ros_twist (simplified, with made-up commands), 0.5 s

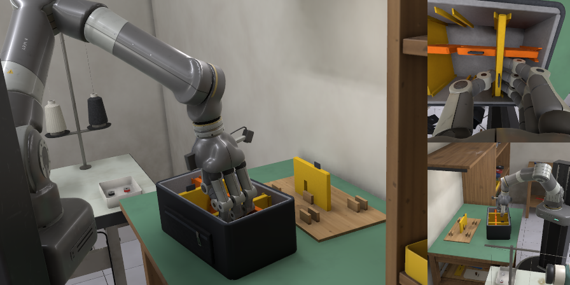R 274 -334 107, 4 -11 -99, -75 -66 4, 6, tips 0 -16 175, 30 13 178, 0 13 178, -30 13 178. Base. Camera -679 -479 559, 94 16 -30, 14 -99 -10

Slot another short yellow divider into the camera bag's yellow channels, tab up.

twist: {linear: {x: 0.001, y: 0.000, z: -0.003}, angular: {x: 0.00, y: 0.00, z: 0.00}}
gripper: {position: 0.011}
thumb: {thumb_x: 0.000, thumb_y: -0.063, thumb_z: 0.031}
index: {index_x: 0.000, index_y: 0.039, index_z: 0.015}
middle: {middle_x: 0.000, middle_y: 0.037, middle_z: 0.014}
ring: {ring_x: 0.000, ring_y: 0.037, ring_z: 0.012}
cmd_vel: {linear: {x: 0.000, y: 0.000}, angular: {z: 0.000}}
